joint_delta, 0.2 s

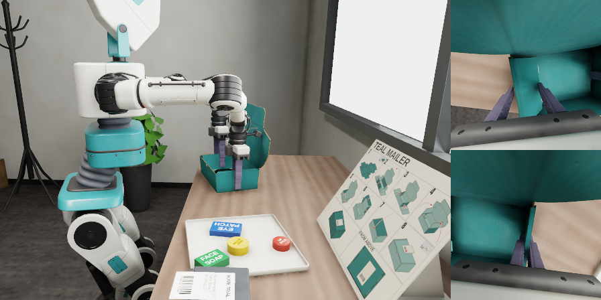R joints 94 27 -114 94 92 -68 67, 464 -120 802, 0 0 -100, -1 -100 0, 8. L joints 89 31 -103 96 90 -73 64, 465 105 826, 0 -8 -100, -1 -100 8, 65. Torso joints 338. Base. Camera 57 -1207 1249, 30 92 -26, 95 -31 1

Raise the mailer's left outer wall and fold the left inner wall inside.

R501499501501500500501492 L497476479486478481517488 B500500500
